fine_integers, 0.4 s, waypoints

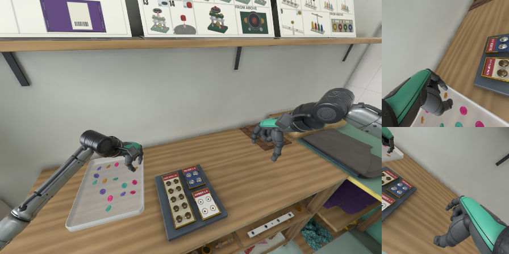R 491 -288 201, 0 -1 -100, 97 26 0, 49, tips 15 3 125, 15 91 125, 6 43 74, -10 40 66, -22 39 60. L 587 158 63, 0 -1 -100, -92 40 0, 13, tips 15 -26 124, 15 -66 125, 6 -43 72, -10 -40 64, -21 -39 58. Base. Head -6 26. Camera 145 -9 522, 83 -9 -54, -10 -99 1
49058,-28792,20089,19066,24929,-97,4927,1529,285,12464,1488,9080,12507,633,4343,7391,-975,4000,6609,-2159,3875,5983,58668,15758,6341,17217,-26201,33,1308,1486,-2639,12380,1531,-6579,12490,644,-4316,7214,-990,-4041,6380,-2128,-3912,5777,0,0,0,-1047,4547

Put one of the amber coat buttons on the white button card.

49074,-28820,20057,19067,24930,-109,4960,1532,273,12463,1493,9121,12503,635,4350,7328,-979,4035,6547,-2122,3922,5950,63900,29647,4271,16783,-26530,85,1330,1497,-2598,12383,1510,-6611,12470,639,-4321,7210,-998,-4047,6415,-2074,-3911,5839,3,7,-3,-1049,4549
